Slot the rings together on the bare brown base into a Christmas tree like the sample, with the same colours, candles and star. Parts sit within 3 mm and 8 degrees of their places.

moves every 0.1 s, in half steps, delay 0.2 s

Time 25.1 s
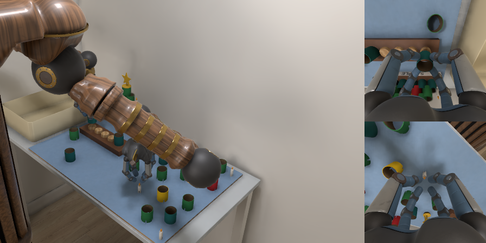C530 R473732532500600500438500578028t500476679i523500679m500523679r476500679e524649442 L402725639500600499400500490041t500530678i531500678m500469678r470500678e301629630

hold
L498498498500500500500
hold
Lt500497499m502505498r505502498
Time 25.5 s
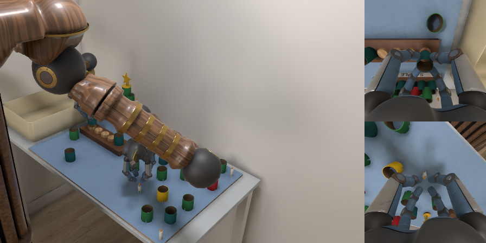C530 R473732532500600500438500578028t500476679i523500679m500523679r476500679e524649442 L402726638500600500400500491041t500530678i531500678m500469678r470500678e301630630

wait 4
L502498498
hold
hold
L500500498
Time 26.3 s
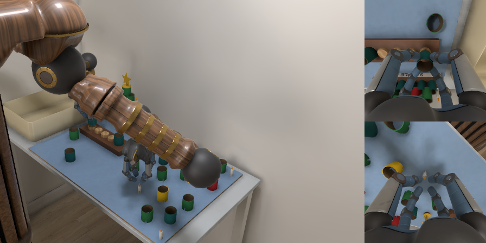C530 R473732532500600500438500578028t500476679i523500679m500523679r476500679e524649442 L402726638500600500400500491041t500530678i531500678m500469678r470500678e302630630

hold
hold
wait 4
R500510494500498500500 L498504498
R500524490 L496510498
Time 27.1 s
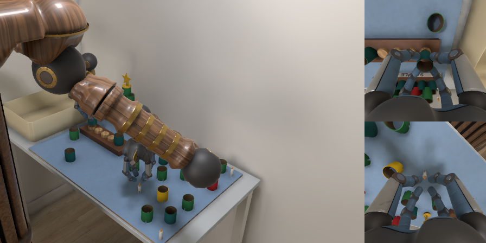C530 R473732532500600500438500578028t500476679i523500679m500523679r476500679e524649442 L402726638500600500400500491041t500530678i531500678m500469678r470500678e302630630

R500536492 L496514496
R500542496 L498516498i494499498m502505498r504501499
R498536498 L500516498
R498524498t500503500i498500500m500497500r502500500 L500516498t500498499i495499498m502504498r503501498
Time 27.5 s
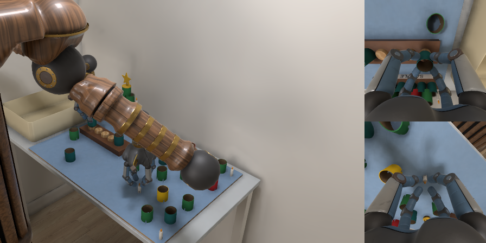C530 R473740531500600500437500578028t500476679i523500679m500523679r476500679e522651441 L402729638500600500400500490041t500530678i531500678m500469678r470500678e302631629

R498514498t500508500i492500500m500492500r508500500 L500516498t500499499i499500499m501501499r501500499
R500506498t500505500i496500500m500496500r504500500 L500514498t500501500i501500500m500499500r499500500
Rt500504498i493500497m500494497r507500497 L500510498t500501500i501500500m500499500r499500500
Rt500502500i498500500m500498500r502500500 L500506498t500502500i502500500m500498500r498500500
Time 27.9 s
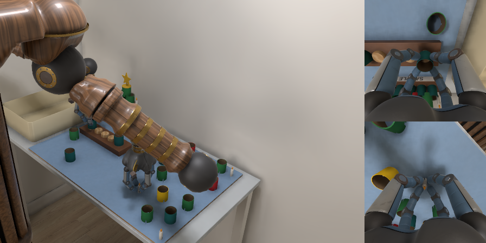C530 R473744531500600500437500578016t500482679i519500679m500518679r481500679e521652441 L402733638500600500400500491043t500531678i532500678m500468678r469500678e302633628

Rt500504501i497500501m500497501r503500501 Lt500503500i503499500m500497500r497500500
Ri498500501r502500501 L498496498t500503500
R500486500t500501500m500498500 L498484498i502500500r497500500
R498470504t500503497i496500497m500495496r504500497 L498468494t500502501i502500501m500498501r497500501
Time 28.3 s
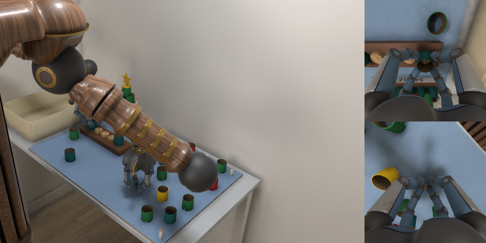C530 R473744531500600500437500578011t500485679i516500679m500516679r484500679e521652441 L402734638500600500400500491048t500534678i534500678m500466678r467500678e303634628

R492448518500504500500t500505497i493500496m500492495r507500496 L494454478t500502501m500498501r497500501
R482434536500510500500 L490446456m500498501e488476506
R474434560500516500500t500504498i495500497m500494497 L483458428i501500500e482484500
R467442576500520500500 L479476406t500501500i501500500m500498500r499500500
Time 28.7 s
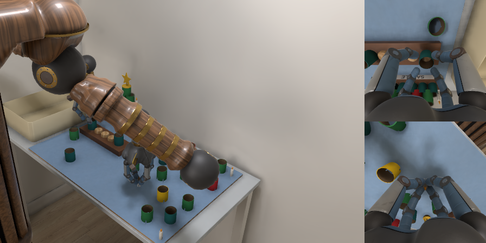C530 R472735534500600500439500579009t500486678i514500678m500515678r485500678e522651443 L401726635500600500400500490053t500536679i536500679m500464678r464500679e301632629

R463452586500520500500 L475494396r499500500
R461460590500520500500 L475504394t500501500i501500500m500499500
R459466592500522500500 L477510392
R461470592502522498500 L477514394e498528486
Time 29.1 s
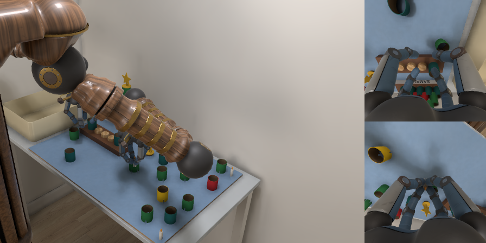C530 R464722554500600499453500588009t500486678i514500678m500515678r485500678e519657466 L396722612500600501400500490056t500537679i537500679m500462679r463500679e294633626

R461472592502520498500 L477520396e500530486
R461474594502520500500 L477524402
R461478594502522500500e465492596 L481526418
R461482594504522500500e463486594 L486526436
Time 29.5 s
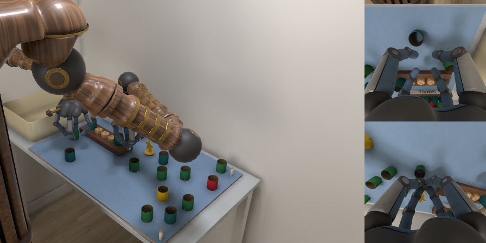C530 R456716575500600499468501595009t500486678i514500678m500515678r486500678e511659489 L391727590500600501400500490056t500538679i538500679m500462679r463500679e293640622

R463488592504522500500e459486588 L492522460
R465496586502522500500 L496518482
R474508570504518500500 L498510494
R482522550504512500500 L500502496
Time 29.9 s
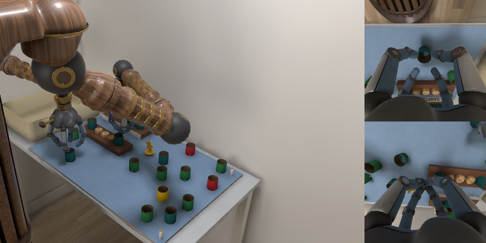C530 R448713593500600499483501598009t500486678i514500678m500515678r486500678e505656504 L389731581500600500400500491056t500538679i538500679m500462679r463500679e294644619

R492524524504506500500
R500520506
R502512498
hold
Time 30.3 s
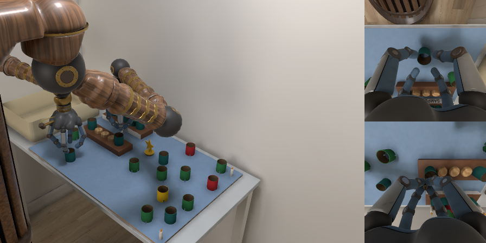C530 R445718603500600499491501600009t500486678i514500678m500515678r486500678e497657514 L388732581500600500400500491056t500538679i538500679m500462679r463500679e294645619

hold
hold
Rt500504497i496500498r505500497
hold
hold
